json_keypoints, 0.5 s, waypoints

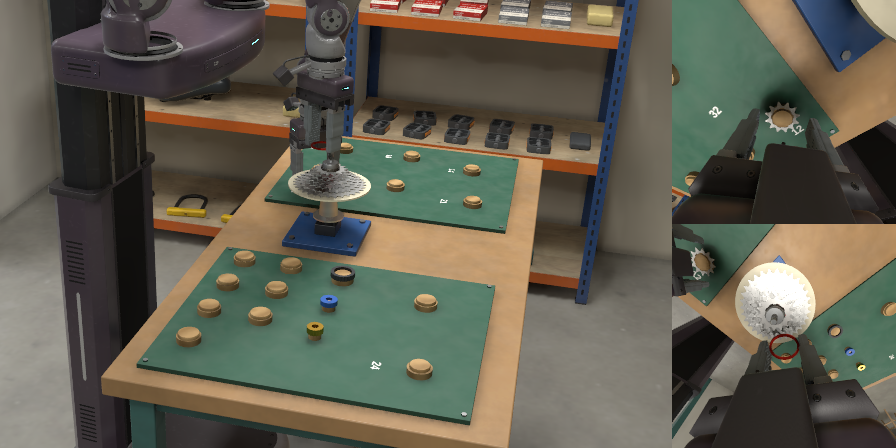R 337 -55 193, 0 -1 -100, 91 -42 1, 41. L 257 136 38, 1 0 -100, -72 -70 -1, 67. Base. Camera 863 -1600 793, -28 86 -42, 95 32 4
{"right": {"points": [336.5, -53.7, 312.7, 309.4, -42.2, 192.4, 364.7, -67.8, 193.0]}, "left": {"points": [255.6, 136.7, 158.5, 226.1, 105.8, 38.2, 288.4, 166.5, 38.8]}, "base": [0.0, 0.0, 0.000]}

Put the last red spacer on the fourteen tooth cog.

{"right": {"points": [343.3, -21.3, 283.0, 320.8, -11.0, 163.0, 366.2, -31.9, 163.0]}, "left": {"points": [255.9, 136.9, 158.4, 226.3, 106.0, 38.1, 288.6, 166.7, 38.7]}, "base": [0.0, -0.1, 0.000]}
